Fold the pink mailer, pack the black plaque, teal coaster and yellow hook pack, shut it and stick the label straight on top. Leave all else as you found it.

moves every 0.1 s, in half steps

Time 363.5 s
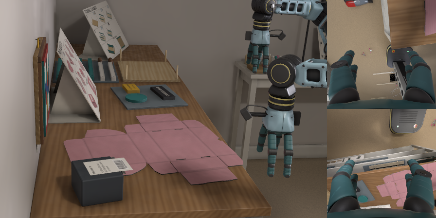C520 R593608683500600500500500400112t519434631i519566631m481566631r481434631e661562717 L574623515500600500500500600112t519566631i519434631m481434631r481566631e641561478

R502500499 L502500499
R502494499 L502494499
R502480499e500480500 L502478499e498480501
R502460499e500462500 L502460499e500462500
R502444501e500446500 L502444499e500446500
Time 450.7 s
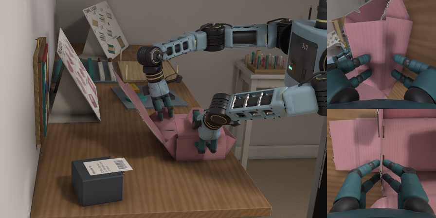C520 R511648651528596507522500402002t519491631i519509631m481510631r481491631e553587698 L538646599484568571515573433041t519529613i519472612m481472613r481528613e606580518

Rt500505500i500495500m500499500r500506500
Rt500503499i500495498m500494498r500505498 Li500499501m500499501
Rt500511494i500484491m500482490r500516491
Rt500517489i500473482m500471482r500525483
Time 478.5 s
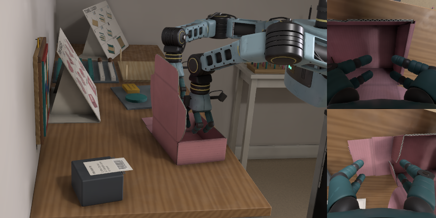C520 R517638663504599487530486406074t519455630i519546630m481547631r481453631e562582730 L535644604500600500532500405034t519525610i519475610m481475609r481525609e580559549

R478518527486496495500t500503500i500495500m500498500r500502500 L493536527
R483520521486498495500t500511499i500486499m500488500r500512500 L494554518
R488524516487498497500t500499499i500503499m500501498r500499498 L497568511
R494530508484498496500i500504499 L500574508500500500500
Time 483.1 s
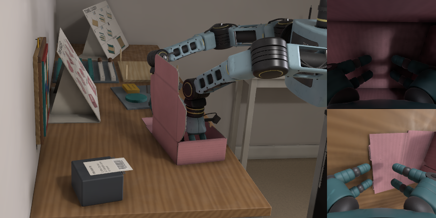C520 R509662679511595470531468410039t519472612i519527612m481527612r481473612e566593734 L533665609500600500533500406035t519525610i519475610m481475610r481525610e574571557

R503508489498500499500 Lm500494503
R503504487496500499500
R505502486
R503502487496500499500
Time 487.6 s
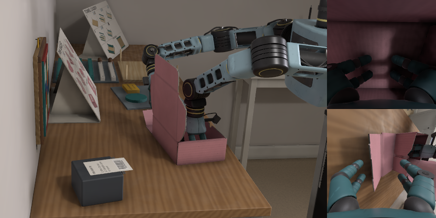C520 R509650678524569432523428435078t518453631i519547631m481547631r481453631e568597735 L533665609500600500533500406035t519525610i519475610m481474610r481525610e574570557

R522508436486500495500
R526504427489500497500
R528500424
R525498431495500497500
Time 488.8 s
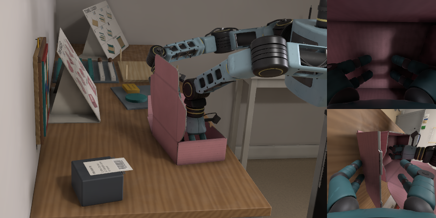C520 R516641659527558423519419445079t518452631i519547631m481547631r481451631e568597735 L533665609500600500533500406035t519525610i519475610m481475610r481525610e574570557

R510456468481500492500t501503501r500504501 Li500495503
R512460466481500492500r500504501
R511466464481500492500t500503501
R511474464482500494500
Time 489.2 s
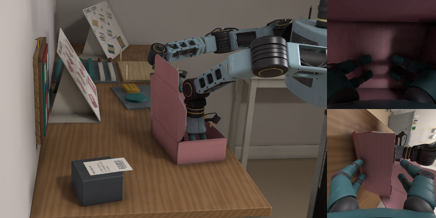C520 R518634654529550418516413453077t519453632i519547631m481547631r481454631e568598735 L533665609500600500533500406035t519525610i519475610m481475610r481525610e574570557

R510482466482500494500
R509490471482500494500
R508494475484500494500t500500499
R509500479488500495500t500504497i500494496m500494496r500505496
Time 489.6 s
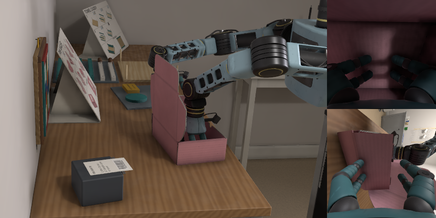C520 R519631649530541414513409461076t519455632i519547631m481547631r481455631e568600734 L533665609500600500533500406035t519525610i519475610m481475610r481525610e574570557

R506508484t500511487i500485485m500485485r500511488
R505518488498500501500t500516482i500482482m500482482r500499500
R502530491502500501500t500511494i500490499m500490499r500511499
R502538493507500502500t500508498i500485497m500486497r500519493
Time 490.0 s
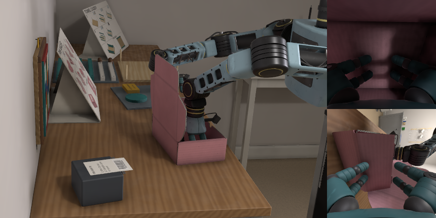C520 R520633648530538413513408464046t519469617i519531618m481531618r481462628e568601733 L533665609500600500533500406035t519525610i519475610m481475610r481525610e574570557

R502544491511500503500t500508497i500485494m500485494r500524483
R503540489516500504500t500506495i500487491m500487491r500515486
R504534484520500507500t500500498i500499496m500499496r500502494
R506532484525500510500t500496496i500509497m500509497r500490496
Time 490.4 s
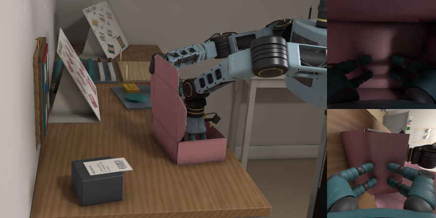C520 R520639646530545416515411457024t519478614i519519614m481519614r481483614e568602732 L533665609500600500533500406035t519525610i519475610m481475610r481525610e574570557

R506530484530500511500t500492498i500510499m500510499r500488499
R504524484530500511500t500496498r500488499
R504518484532500510500m500504500r500495500
R505516486534500512500m500503500r500499500
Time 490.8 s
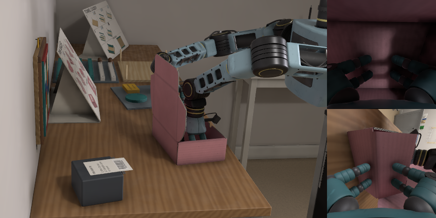C520 R521644644527559424519419444040t519471613i519528613m481528613r481471613e566599731 L533665609500600500533500406035t519525610i519475610m481475610r481525610e574570557

R505520486541500514500
R505526488548500516500
R503532489548500516500
R502536491543500515500
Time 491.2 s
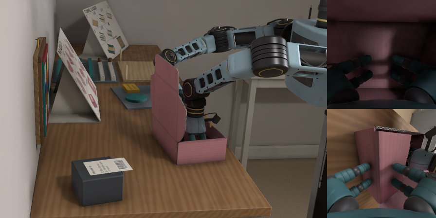C520 R522648643521577439525436427041t519471613i519528613m481528613r481471613e564595729 L533665609500600500533500406035t519525610i519475610m481475610r481525610e574570557

R500536494534500512500
R500534494525500510500
R501530496519500508500i500501501
R501526496514500505500
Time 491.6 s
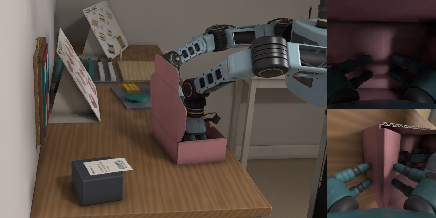C520 R522653643517586452528450418041t519471613i519528613m481528613r481471613e561593726 L533665609500600500533500406035t519525610i519475610m481475610r481525610e574570558

hold
hold
Rm500502501 Lt500503502
hold
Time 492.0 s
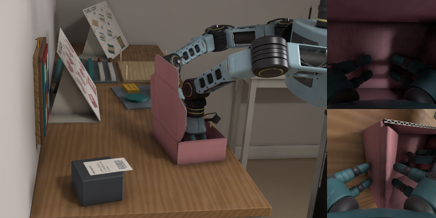C520 R522655643516588455529453417042t519471613i519529613m481529613r481471613e561593725 L533665609500600500533500406035t519525610i519475610m481475610r481525610e574570558

hold
R500504500502500501500t500503497m500501500r500503497
R500506500504500501500m500500499
R499508502505500503500
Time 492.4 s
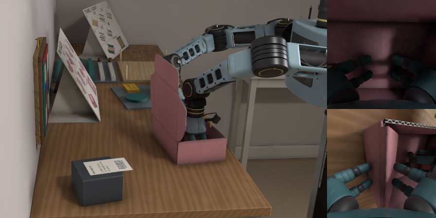C520 R521656643515589456529453416040t519473611i519529613m481529613r481473611e561593725 L533665609500600500533500406035t519525610i519475610m481475610r481525610e574570558

R499510502507500502500t500503498r500503498
R499510502507500502500t500504499r500504499
R501510502507500502500r500504499
R499510502507500502500t500504500m500501501r500504500
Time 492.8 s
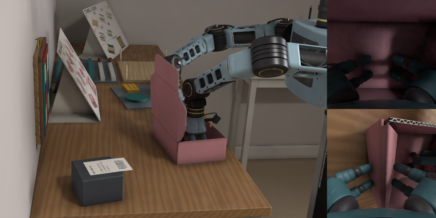C520 R521657644514590459529457415036t519477610i519529613m481528612r481477609e560593724 L533665609500600500533500406035t519525610i519475610m481475610r481525610e574570558

R499510502509500502500t500502499i500496499m500496499r500503499 Lm500496502
R499508502509500502500t500505497i500489496m500490496r500508496
R499508504509500502500t500508495i500483492m500483492r500512492
R497506505509500504500t500508494i500483491m500483491r500513491
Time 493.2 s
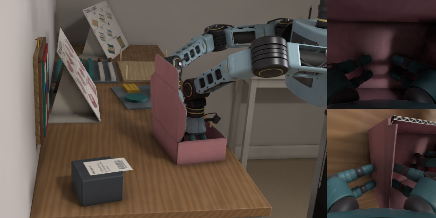C520 R521658644513592463530461413025t519482607i519523611m481523611r481482607e560592723 L533665609500600500533500406035t519525610i519475610m481475610r481525610e574570558

R497504505509500504500t500509495i500486489m500486489r500514492
R497502505t500509496i500489491m500489491r500513494
R497500505505500503500i500491492
Rr500510496
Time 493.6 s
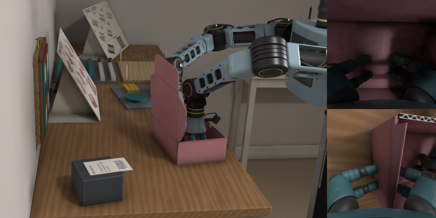C520 R521660645511594467530465411015t519488606i519519609m481519609r481488605e559592722 L533665609500600500533500406035t519525610i519475610m481475610r481525610e574570558

Rt500505497
R500496500
Ri500490493
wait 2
R500500500511498503500t500503498i500492494m500491493r500507497e493484487
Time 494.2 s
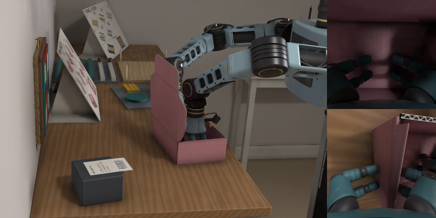C520 R521660645511594468531466411014t519488606i519519609m481519609r481488605e559591723 L533665609500600500533500406035t519525610i519475610m481475610r481525610e574570557

R499502502524498506500i500493494m500492494r500506497
R499508504536500511500t500502499i500494495m500493495r500505498
R499512504540500512500i500495496m500494495
R499522504541500514500i500496498m500496497
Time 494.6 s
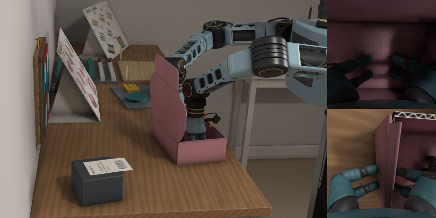C520 R520660646506598482532481407013t519489606i519518607m481518607r481489605e557588718 L533665609500600500533500406035t519525610i519475610m481475610r481525610e574570558

R499532504539500513500i500498499r500503498
R499540502527500509500m500498500r500503499
R500544500m500499501r500501500
R500540500i500500501m500500501r500501501
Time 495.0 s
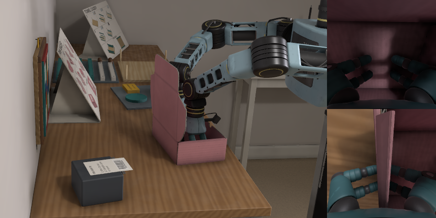C520 R520664647500600499532499405011t519489605i519517606m481517605r481490604e555587711 L533665609500600500533500406035t519525610i519475610m481475610r481525610e574570558

R502534499
Rt500503500i500496498m500495499r500504501
hold
Ri500497498m500496499
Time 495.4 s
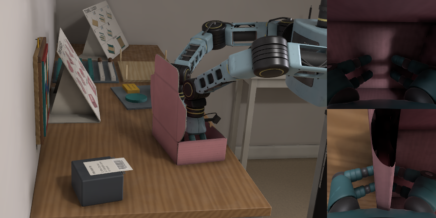C520 R520665647500600499532500405008t519491605i519515606m481514606r481491605e555587711 L533665609500600500533500406035t519525610i519475610m481475610r481525610e574571558

Rt500501501i500499500m500499500r500503501
Rt500500502i500501501m500501501r500501502
Rt500499502i500503501m500502501r500500502 Lr500503502
Ri500503502m500502502r500499503
Rt500499501i500503502m500503502
R502526499502498499500i500503502r500499502
R502526499t500499501
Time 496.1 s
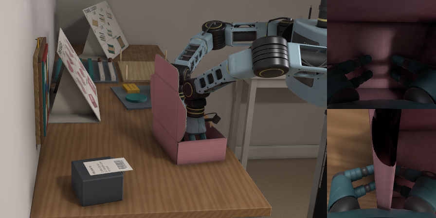C520 R520665647500600499533499405013t519489608i519519608m481518608r481489608e555588711 L533665609500600500533500406035t519525610i519475610m481474610r481525610e574571558

hold
Rm500501501
hold
R504520499m500501500
R504514499t500499500i500501500r500499500
R502506499t500497500i500503500m500503500r500497500
R502496499t500495500i500505501m500505500r500494500 L503514497
R502488499t500488501i500507503m500507502r500486501 L503496497
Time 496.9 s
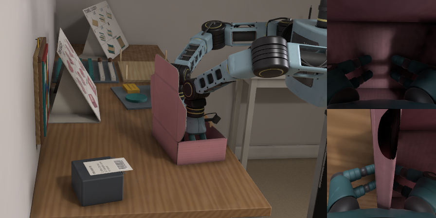C520 R520665647500600500533500406019t519486609i519522609m481520609r481487608e555587711 L533665609500600500533500406035t519525610i519475610m481474610r481525610e574570558

R501478498t500489501i500504501m500505501r500488501 L505472495
R501466498m500503501 L506442492i500496502r500503502
R504456499 L508416492t500502501m500498501
R506448500m500501500 L511406487t500500501i500501500m500501500r500500501
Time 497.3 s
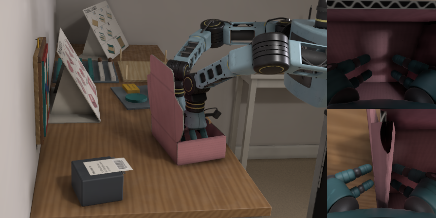C520 R519661647500600500533500406034t519475610i519526610m481526610r481475609e555585712 L533658608500600500533500406039t519527612i519472612m481473612r481527612e576566555

R506444500t500499500 L512412484500504500500t500497499i500505498m500505498r500495498
R502440499498500499500m500500499 L515420477500508500500t500493497i500510496m500510496r500490496
R501438498 L518426473500512500500t500491494i500514493m500514493r500486492
R501432498495500497500i500499499 L519430470499514498500t500502500i500498500m500497500r500502500
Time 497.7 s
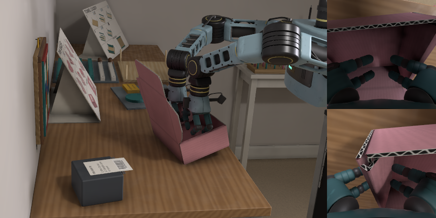C520 R520651647500600499533499406035t519475610i519526610m481525609r481475609e555581713 L535645605500600500530500405026t519522609i519480609m481480609r481520609e580559550

R503432497495500497500 L521434470499516498500m500493502
R503432497m500500501 L519442472499516498500r500509504
R503438497 L517452477500514500500
R502454499 L512468484
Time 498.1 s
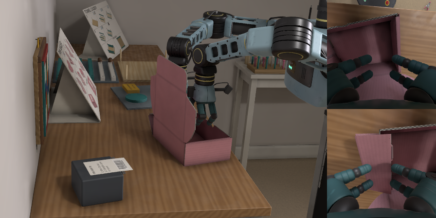C520 R520641646501600497533497406034t519475610i519525609m481525610r481475609e556577715 L538635600500600500522500402036t519526611i519475611m481474610r481525611e585555545

hold
hold
hold
hold
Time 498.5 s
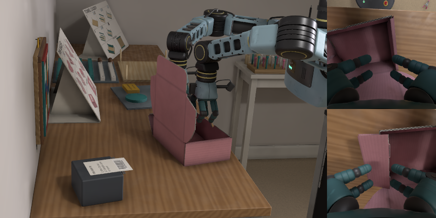C520 R520638646501600497533497406034t519475610i519525609m481525610r481475609e556576715 L539633599500600500520500402036t519527611i519474611m481474610r481526611e586554543

hold
hold
R504500501
hold
R504500501
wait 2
R500496506484498494500t500489509i500513510m500513509r500487510 L500522515500490500500t500499499i500502499m500502499r500498499
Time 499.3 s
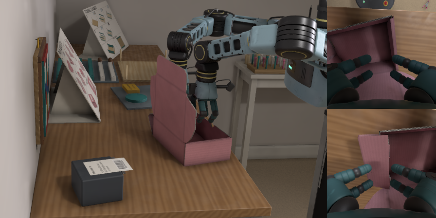C520 R520638646501600497533497406034t519475610i519525609m481525610r481475609e556576715 L539633599500600500520500402036t519527611i519474611m481474610r481526611e586554543

R497492511468494488500i500513511m500513510 L496544530500478500500t500496498i500506497m500506497r500494497
R494488516451492480500t500491508 L495566543500470500500t500498499i500503499m500503499r500497499
R491486521440490477500t500495504r500495504 L493578545500468500500t500495498i500506497m500507497r500494497
R490486523435490474500 L495590536500476500500t500501500i500497501m500497501r500503501
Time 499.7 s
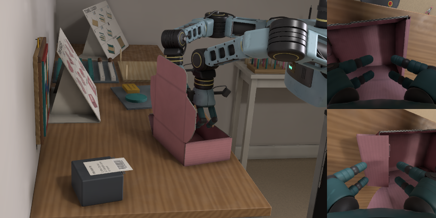C520 R520636648511597477535475410058t519464619i519538620m481537620r481463619e558580723 L538642604500600500532500405030t519524609i519478609m481478609r481522609e582557549

R488492524433492474500 L496596524500482500500t500502500e468540542
R487506530433496474500 L497596513r500504501e472532543
R484522535433500474500 L500590508501494502500e476522544
R485538537439500475500 L501576504501496502500i500499500e481522536
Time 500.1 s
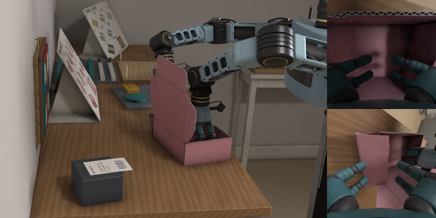C520 R518636651525580445532440427060t519462620i519538620m481538620r481462620e563588730 L537657607501600500540499408034t519525609i519475610m481475610r481525610e577562555

R488548532447502479500 L502562501e485520529
R496548518460502484500 L502548499e491516519
R504544499473502491500 L502534499
R511534480484500494500 L502520499
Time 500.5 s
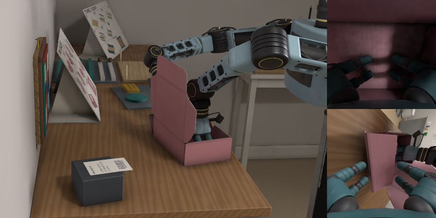C520 R516643655532561427524421444060t519462620i519538620m481538620r481462620e565597731 L537665608500600500541500409034t519525609i519475609m481475609r481525609e575565559

R515526469491500496500t500508494i500492494m500492494r500507494
R514514465 L503514497
R514504465t500507494i500493494m500492494r500507494 Lt500501501i500499501r500501501
R514496467t500501501i500497500m500497500r500503500
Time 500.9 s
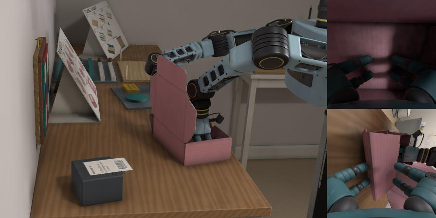C520 R518646650533557425523418447045t519469615i519531615m481531615r481469615e565600729 L537665608500600500541500409033t519525609i519475609m481475609r481525609e575565559

R514492467t500506501i500489499m500489499r500512499
R515492469t500509499i500485497m500485497r500516497 Li500498502m500498502
R513494470502500501500t500505499i500491498m500491498r500510498 Lt500502502r500502502
R511498472514500507500t500502497i500498497m500498497r500503497
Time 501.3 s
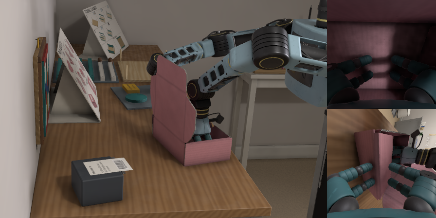C520 R521645646533558425523418447027t519476614i519519613m481519613r481480614e565599729 L537665608500600500541500409033t519525609i519475609m481475609r481525609e575565559

R512504474528500513500t500497497i500507498m500508498r500493497
R509514479542500518500t500495499i500509500m500509500r500489499
R507516486537500515500t500496500m500508501r500489500
R502510491523500510500r500491501 Li500497503m500498503
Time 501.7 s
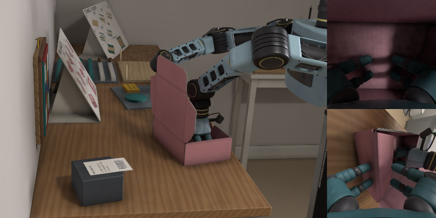C520 R522647643528572436529430434038t519472613i519527613m481527612r481472612e563595728 L537665608500600500541500409033t519525609i519475609m481475609r481525609e575565559

Rt500499500 Lt500502503m500497503r500502503
R501502498t500499500 Lt500503503
Rr500494500 Lr500503503
hold
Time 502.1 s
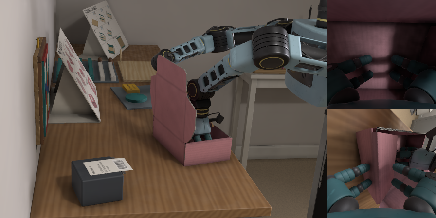C520 R522647642527575440530434431040t519471613i519528613m481529613r481472613e562594727 L537665608500600500541500409033t519525610i519475609m481475609r481525610e575565559

L499500498
hold
hold
R501498498 L501502498i500497502m500497502
Rr500494501 Lt500502501
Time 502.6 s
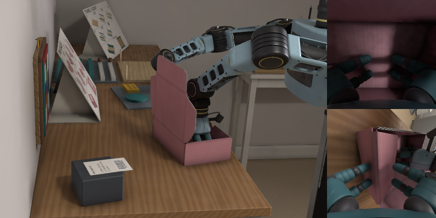C520 R522648642527575440530434431041t519471613i519528613m481529613r481471613e562595727 L536664608500600500541500409036t519526611i519474611m481474611r481526611e575564559

R501502498502500501500 L503504497t500501500i500500501m500500501r500499500
R500514494517500508500 L505514495t500496498i500507497m500507497r500493497
R502530491531500515500 L504522493t500491495i500513493m500513493r500487493
R501534489535500516500 L506522492t500490495i500515492m500515492r500486492
